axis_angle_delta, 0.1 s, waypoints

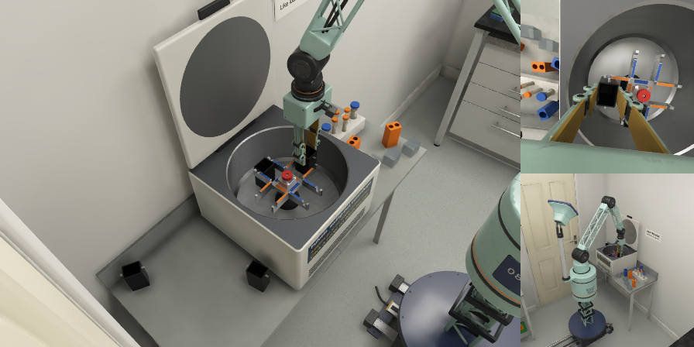R 182 -664 239, 0 1 -100, 100 -1 0, 43. Base. Camera 875 -159 1167, -45 -46 -77, -66 74 -6

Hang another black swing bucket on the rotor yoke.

position: 0.0 0.0 -4.9; rotation: -0.58 0.00 -0.81 1.0; gripper: 3.3
